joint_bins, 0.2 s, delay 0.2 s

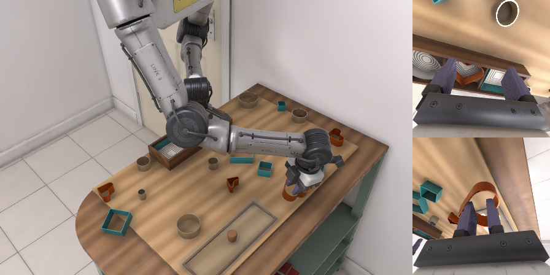R joints 28 6 -39 65 29 -94 -29, 479 -88 102, -20 2 -98, 86 -48 -18, 21. L joints -25 -3 -51 104 -21 -89 46, 108 -61 102, 0 -2 -100, -3 -100 2, 81. Torso joints 613. Base. Camera 720 -802 928, -46 59 -66, 81 59 -3

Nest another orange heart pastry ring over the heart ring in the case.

108 136 120 162 120 123 137 61 139 134 149 133 146 124 125 223 128 128 128 128
